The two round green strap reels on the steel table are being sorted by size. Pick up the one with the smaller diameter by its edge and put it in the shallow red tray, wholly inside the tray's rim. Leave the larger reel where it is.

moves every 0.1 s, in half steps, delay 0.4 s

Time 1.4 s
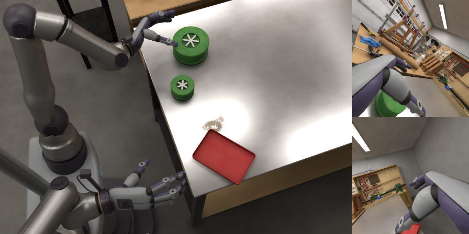C565 R491731322562533571577459452106t516488636i528615637m505616638r482616634 L494750454598519511510502401106t517512636i528385637m505384638r482384634

hold
L493506486500500507500
L482516465499502516500
L477522450500504526500
L478526445500506533500
L477526443499506535500
L481526445499508535500
L485528445499508535500
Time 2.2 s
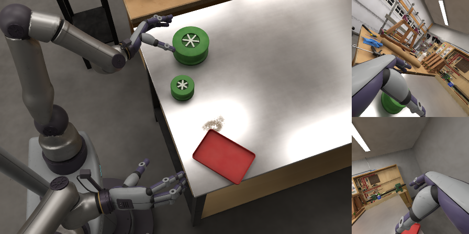C565 R491731322562533571577459452106t516488636i528615637m506616638r482616634 L492753449596527510510503401106t517512636i528385637m506384638r482384634

L486530448498506537500
L490536449498506537500
L495542449499508535500
L506548457500506533500
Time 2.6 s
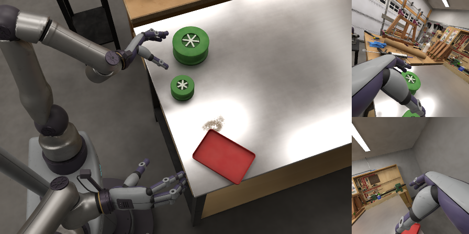C565 R491731322562533571577459452106t516488636i528615637m505616638r482616634 L486760435585553506504505400106t517512636i528385637m506384638r482384634

L518546471499504528500
L518536483498504518500
hold
hold
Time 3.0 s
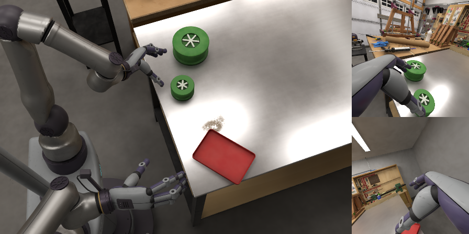C565 R490731322562533571577459452106t516488636i528615637m506616638r482616634 L485770425568573503500504400106t517512636i528385637m506384638r482384634

L502504501r500501500
L513520501499500502500t500497501i500502501m500501500r500503500
L529538502t500490503i500506502m500503501
L543554504502500501500t500497501i500502501m500501500
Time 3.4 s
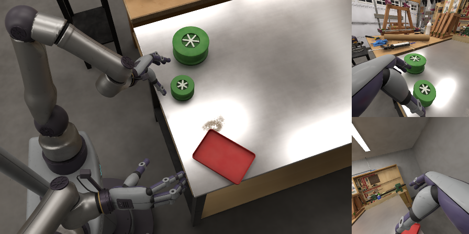C565 R491731322562533571577459452106t516488636i528615637m505616638r482616634 L487775422562578501498504400106t517512636i528385637m505384638r482384634

L548562502t500501500m500501500
L547558501
L539550501
L531538501
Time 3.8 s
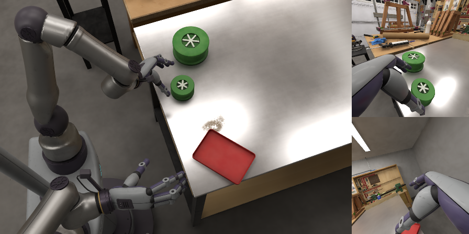C565 R491731322562533571577459452106t516488636i528615637m505616638r482616634 L493783423561579501497503400102t517506638i528389639m505386638r483387634

L522528500
L510514499
L504504500
hold
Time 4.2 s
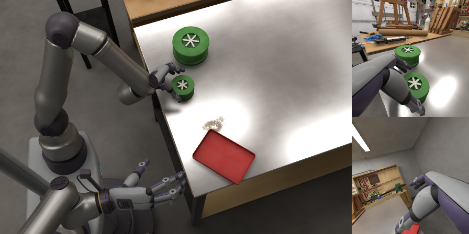C565 R491731322562533571577459452106t516488636i528615637m505616638r482616634 L502794423561579501497503400106t517510636i528388638m506386638r483387634

hold
Lt500496501i500501500m500502500r500503500
Lt500490501i499507500m500508500r501508500
Lt500487500i499511500m500511500r501512500
Lt500490500i499511500m500511500r501512500
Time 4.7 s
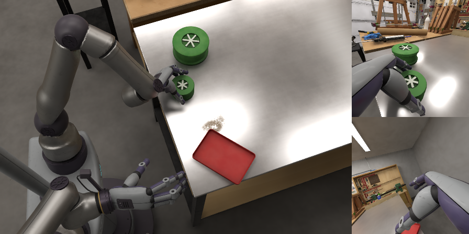C565 R491731322562533571577459452106t516488636i528615637m506616638r482616634 L503796423561579501497503400106t517510636i528388638m505386638r483387634

Lt500492500i499510500m500512500r501512500
Lt500501500i500496500m500512500r501512500
Lt500491500i500502500m500500499r500501500
Lt501473499i499511500m500502499r500497500
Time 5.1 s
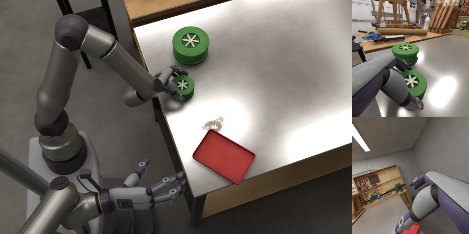C565 R491731322562533571577459452106t516488636i528615637m505616638r482616634 L503796423561579501497503400084t517498637i527397638m505397638r484398634

Lt502455495i498523500m500507499r500495500
Lt502456493i498524499m500513499r500503500
Lt502457493i498526499m500516499r501508500
Li498526499
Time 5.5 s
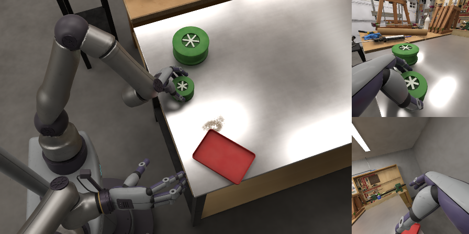C565 R491731322562533571577459452106t516488636i528615637m506616638r482616634 L503796423561579501497503400081t517496637i527399638m506398638r484404634

Li498526499r501508500
Lt502457492
hold
L500496500
L500480496
L504458491
L513438475500506500500
L524432456500514500500
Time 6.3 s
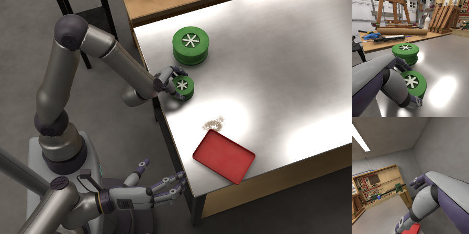C565 R491731322562533571577459452106t516488636i528615637m505616638r482616634 L503796423561579501497503400079t517495637i527400638m505399638r484404634

L534440436500520500500
L541458424498522499500
L547472416498526499500
L549482413500528500500
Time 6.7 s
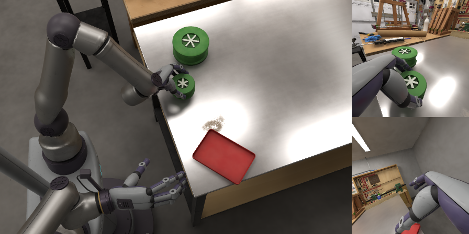C565 R491731322562533571577459452106t516488636i528615637m505616638r482616634 L505786419561579500495504400079t517495637i527400638m505399638r484405634

L549492413500528500500
L549498413498528499500
L548502410498528499500
L548508410498526499500
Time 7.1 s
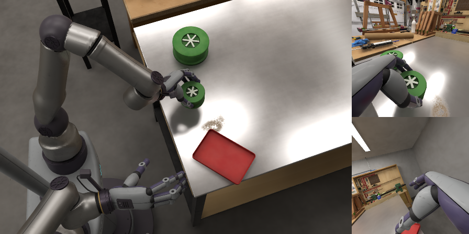C565 R491731322562533571577459452106t516488636i528615637m506616638r482616634 L515778402560579489477504403079t517495637i527400638m505399638r484405634

L548514414498524499500
L548520414500524500500
L545528419500520500500
L539538428498516499500
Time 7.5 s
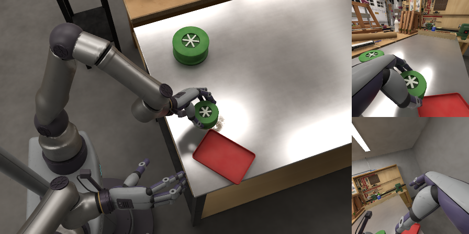C565 R491731322562533571577459452106t516488636i528615637m506616638r482616634 L524777384557579478459504409079t517495637i527400638m506399638r484405634

L526540452
L514538471
L506524490501500498500
L501508498
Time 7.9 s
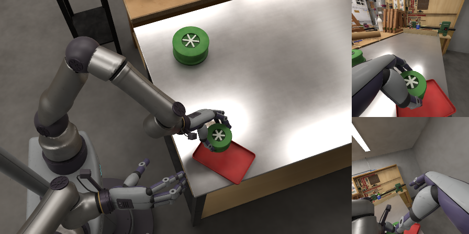C565 R491731322562533571577459452106t516488636i528615637m505616638r482616634 L536783363551580468443503418079t517495637i527400638m505399638r484405634

hold
hold
hold
L500504500
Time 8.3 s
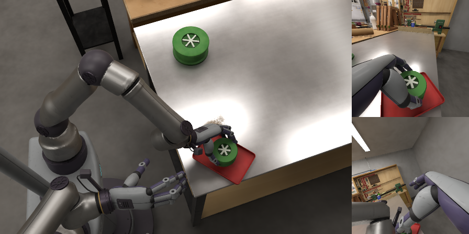C565 R491731322562533571577459452106t516488636i528615637m505616638r482616634 L539790357551579466441503419079t517495637i527400638m505399638r484405634

L500508500
L500510500
L499510502
L499510502
L500510500
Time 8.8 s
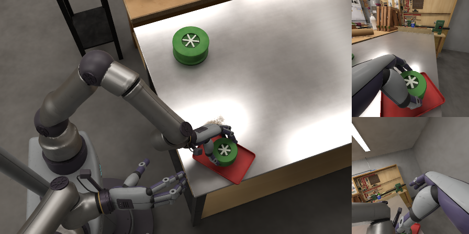C565 R491731322562533571577459452106t516488636i528615637m506616638r482616634 L539791357551579466441504419079t517495637i527400638m506399638r484405634

L500510500
L500510500
L500510500
L500512500
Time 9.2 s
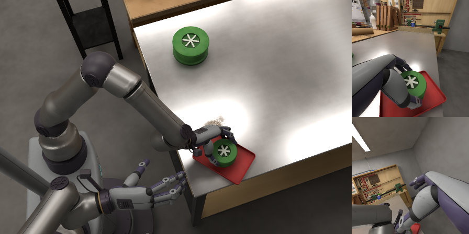C565 R491731322562533571577459452106t516488636i528615637m505616638r482616634 L539793357551579466441504419079t517495637i527400638m506399638r484405634

L499512502
L500498500
Lt500456492i498524499m500514499r500504499
hold
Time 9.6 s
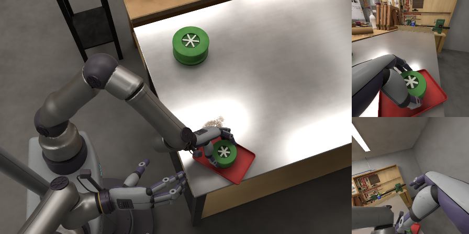C565 R491731322562533571577459452106t516488636i528615637m505616638r482616634 L539795357551579466441504419079t517495637i527400638m506399638r484405634

Li498524499r500505499
hold
hold
Lt500473498i499515500m500509499r500503500
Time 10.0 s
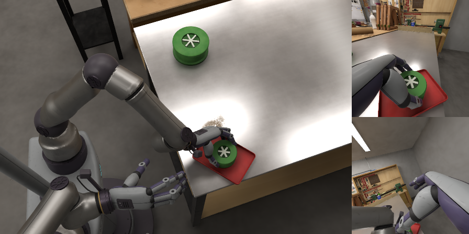C565 R491731322562533571577459452106t516488636i528615637m505616638r482616634 L539795357551579467441504419079t517495637i527400638m506399638r484405634

L499498502t500495500i500502500m500501500r500501500
Lt500501500i500499500m500499500r500499500
L500496500t500501500i500498500m500498500r500498500
Lt500501500i500498500m500498500r500497500
L500496500t501501500i500498500m500497500r500497500
L500496500t501509500i501493500m500493500r499490500
L497494501t500513499i501492500m500488500r499489500
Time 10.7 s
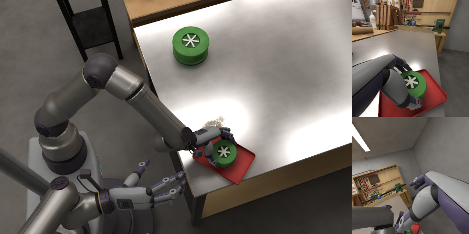C565 R491731322562533571577459452106t516488636i528615637m505616638r482616634 L539795357551579466441504419082t517497637i527399638m506398638r484404633

L491482506i501493500r499490500
L481462514i500496500m500495500r499492500
L469442523t500501500i500497500m500501500
L460430529m500501500
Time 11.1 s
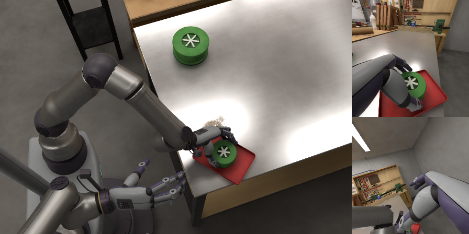C565 R491731322562533571577459452106t516488636i528615637m505616638r482616634 L539794357551579467441504419094t517503637i528394638m506392638r483397634

L452422534499502502500m500501500
L450424537t500499500
L455436533
L464452527
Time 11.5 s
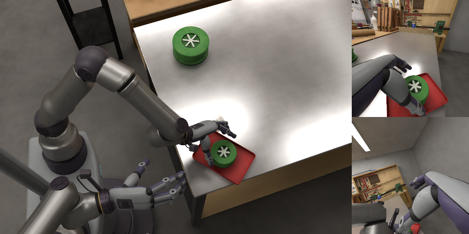C565 R491731322562533571577459452106t516488636i528615637m506616638r482616634 L534784361552579467442504419106t516512636i528387638m505386638r483387634

L480474516
L494492506
hold
L500500500
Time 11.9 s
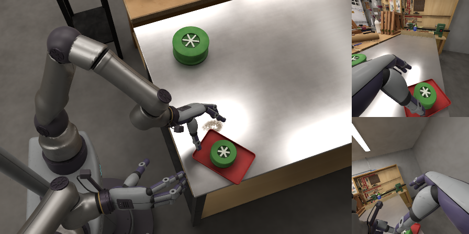C565 R491731322562533571578459452106t516488636i528615637m506616638r482616634 L523769368551579466441504419106t517510636i528387638m505386638r483386634

hold
hold
hold
hold
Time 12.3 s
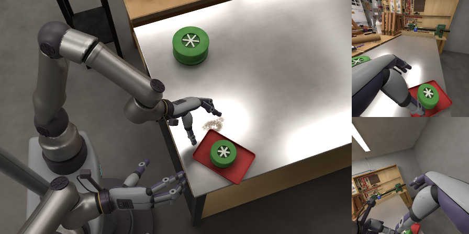C565 R491731322562533571577459452106t516488636i528615637m505616638r482616634 L522766370551579466441503419106t517510636i528387638m505386638r483386634

hold
hold
hold
hold
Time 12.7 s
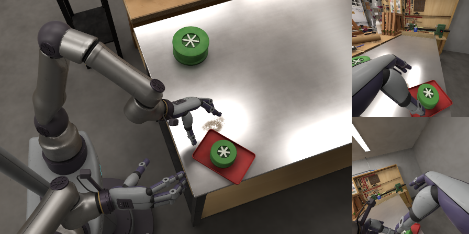C565 R491731322562533571577459452106t516488636i528615637m505616638r482616634 L522766370551579466441503419106t517510636i528387638m505386638r483386634

hold
hold
hold
hold
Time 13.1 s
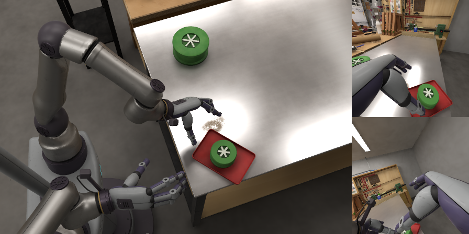C565 R491731322562533571577459452106t516488636i528615637m505616638r482616634 L522766370551579466441503419106t517510636i528387638m506386638r483386634

done
